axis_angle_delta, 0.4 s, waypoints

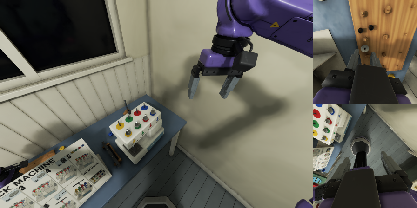R 389 -168 1268, 0 0 -100, 0 -100 0, 94. L 270 703 776, 0 -1 -100, 90 43 0, 36. Base. Camera 132 -1 1466, 73 -2 -68, -3 -100 0

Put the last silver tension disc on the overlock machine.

right position: 0.0 -0.1 0.0
left position: -0.1 0.3 -3.3; rotation: 0.97 -0.09 0.23 0.3
base: 0.0 0.0 0.0
